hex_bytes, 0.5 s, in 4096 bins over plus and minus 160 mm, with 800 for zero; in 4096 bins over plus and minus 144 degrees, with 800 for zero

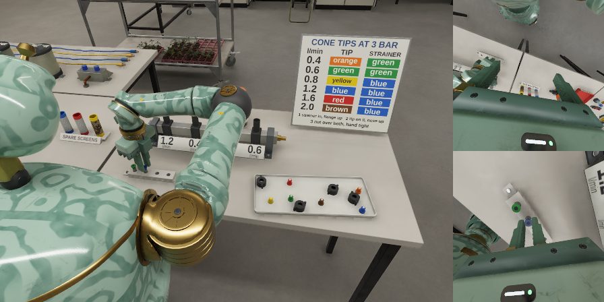R -277 627 652, 0 100 -1, 54 1 84, 15. L -482 303 513, 0 100 1, -100 0 5, 110. Base. Camera 674, -2 66 75, 100 4 0

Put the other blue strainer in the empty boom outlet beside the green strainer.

7FB802623800800800E32800800800800800800000800800800
